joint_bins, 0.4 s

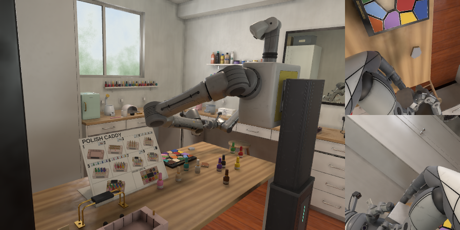R joints 53 60 -101 94 41 50 104, 548 -136 216, -39 92 -2, 92 39 3, 25, tips 14 22 134, 16 79 135, 7 47 81, -11 43 72. L joints 56 37 -90 115 10 -35 -123, 544 -118 209, 42 -91 0, -1 0 100, 21, tips 14 -24 134, 17 -75 136, 7 -48 68, -11 -46 60. Torso joints 849. Base. Camera -408 1081 579, 70 -69 -19, -70 -71 3

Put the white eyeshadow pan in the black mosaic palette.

128 128 128 128 128 128 128 20 128 133 127 129 121 127 128 128 126 128 128 126 128 128 128 128 128 128 128 15 128 128 128 128 128 128 128 128 128 128 128 128 128 128 128 128
